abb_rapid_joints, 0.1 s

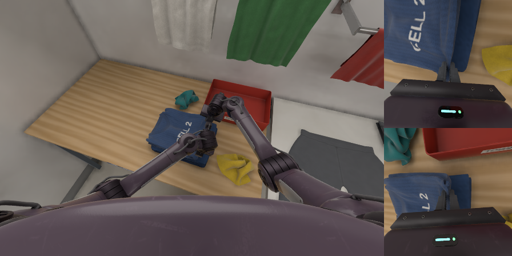R joints 32 6 -24 58 -42 -62 -99, 613 -89 120, 26 12 -96, -30 -93 -20, 8. L joints 18 5 -53 84 -25 -87 58, 431 -31 119, 25 13 -96, -30 -93 -20, 8. Torso joints 944. Base. Head 0 58. Camera 125 -1 821, 53 0 -85, 0 -100 0
T_ROB_R: MoveAbsJ [31.8,6.3,-23.9,58.0,-42.4,-61.5,-99.2], vmax, fine, tool0;
T_ROB_R: g_MoveTo 7.8;
T_ROB_L: MoveAbsJ [17.9,5.1,-53.2,84.0,-25.1,-87.3,58.0], vmax, fine, tool0;
T_ROB_L: g_MoveTo 7.6;
Set_torso [944.5];
Set_base [0.0,0.0,0.0];
Set_head [0.1,58.1];

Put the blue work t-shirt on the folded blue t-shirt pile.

T_ROB_R: MoveAbsJ [31.8,7.4,-26.8,55.4,-39.2,-58.5,-100.3], vmax, fine, tool0;
T_ROB_R: g_MoveTo 5.7;
T_ROB_L: MoveAbsJ [18.8,4.6,-55.3,80.0,-23.6,-83.4,58.6], vmax, fine, tool0;
T_ROB_L: g_MoveTo 7.3;
Set_base [0.1,0.2,0.0];
